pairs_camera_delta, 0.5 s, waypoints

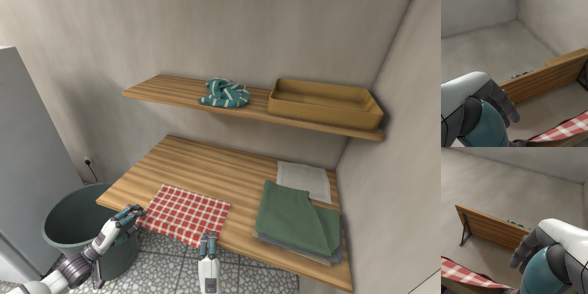R -44 344 741, -3 -35 94, 2 -94 -35, 37, tips 22 30 153, 30 88 154, 6 88 154. L -314 281 815, 63 -20 75, -19 90 40, 35, tips 22 -31 153, 30 -85 154, 6 -87 154. Base. Camera 1504, 2 -82 -57

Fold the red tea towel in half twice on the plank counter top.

R: position x=+0 y=+5 z=+3 grip=-12 thumb thumb_x=+0 thumb_y=+4 thumb_z=-1 index index_x=+0 index_y=-8 index_z=+0 middle middle_x=+0 middle_y=-8 middle_z=+0 | L: position x=+0 y=+5 z=+3 rotation rx=+0.1 ry=+0.3 rz=+0.2 grip=-11 thumb thumb_x=-1 thumb_y=-3 thumb_z=+0 index index_x=+0 index_y=+6 index_z=+0 middle middle_x=+0 middle_y=+7 middle_z=+0 | base forward=+1 left=+0 turn_left=+0.0
